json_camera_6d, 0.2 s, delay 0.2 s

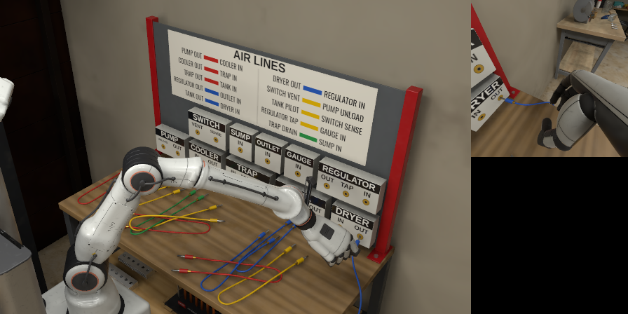R 308 287 1608, 15 50 86, 85 38 -37, 23, tips 24 36 155, 24 97 156, 9 62 105, -14 57 94, -30 55 84. Base. Camera 1251, 0 -85 -53
{"arm": {"position": [0.308, 0.287, 1.608], "rotation": [0.510, -0.779, 0.364, 0.847, 0.383, -0.368], "gripper": 0.023, "thumb": [0.024, 0.036, 0.155], "index": [0.024, 0.097, 0.156], "middle": [0.009, 0.062, 0.105], "ring": [-0.014, 0.057, 0.094], "little": [-0.030, 0.055, 0.084]}, "base": [0.000, 0.000, 0.000]}

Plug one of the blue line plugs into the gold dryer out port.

{"arm": {"position": [0.318, 0.297, 1.632], "rotation": [0.377, -0.844, 0.380, 0.920, 0.295, -0.257], "gripper": 0.023, "thumb": [0.024, 0.035, 0.154], "index": [0.024, 0.098, 0.156], "middle": [0.009, 0.062, 0.105], "ring": [-0.014, 0.057, 0.094], "little": [-0.030, 0.055, 0.084]}, "base": [0.000, 0.000, -0.001]}
